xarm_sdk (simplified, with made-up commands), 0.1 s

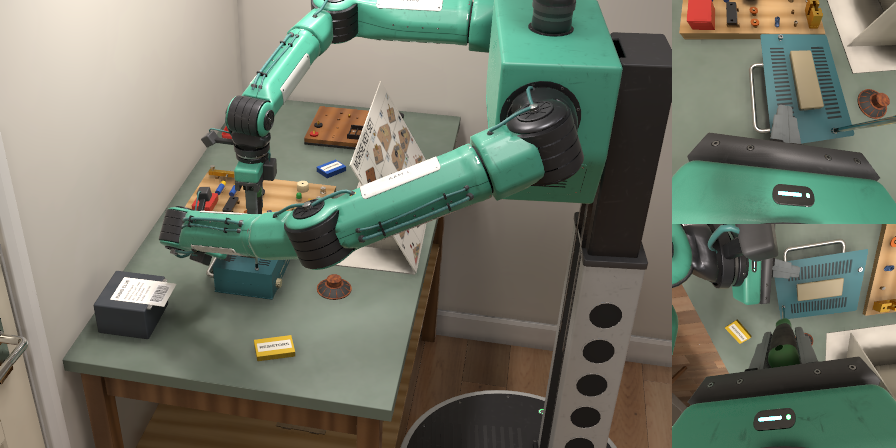R 601 61 221, 0 0 -100, -7 -100 0, 33. L 677 23 81, -26 -66 -70, -93 37 0, 0. Base. Camera 278 1639 1245, 8 -83 -55, -99 -10 0
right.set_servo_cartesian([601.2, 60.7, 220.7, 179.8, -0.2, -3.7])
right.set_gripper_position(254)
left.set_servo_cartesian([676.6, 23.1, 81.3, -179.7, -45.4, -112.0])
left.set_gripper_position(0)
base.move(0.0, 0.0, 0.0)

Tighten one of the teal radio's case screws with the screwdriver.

right.set_servo_cartesian([602.2, 62.5, 215.8, 179.7, -0.2, -34.2])
right.set_gripper_position(177)
left.set_servo_cartesian([675.4, 22.8, 71.4, -180.1, -44.7, -111.6])
left.set_gripper_position(2)
